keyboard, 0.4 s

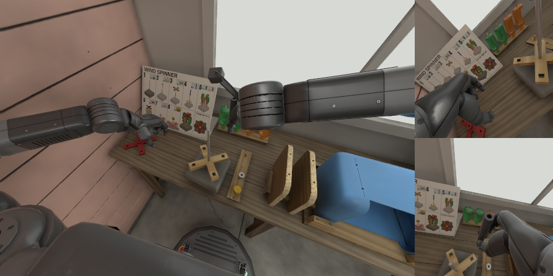R 75 330 332, -32 91 24, 60 -1 80, 10, tips 15 34 124, 24 59 126, 6 59 125, -10 42 56, -22 41 51. L -193 446 360, -1 100 0, -51 0 -86, 35, tips 15 -12 124, 15 -81 125, 6 -44 74, -10 -40 66, -22 -39 59. Base. Head 16 48. Camera 1368, -1 78 63, 100 1 0

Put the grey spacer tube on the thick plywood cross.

R> a56 r49 s23 k1 q11 l1 x10
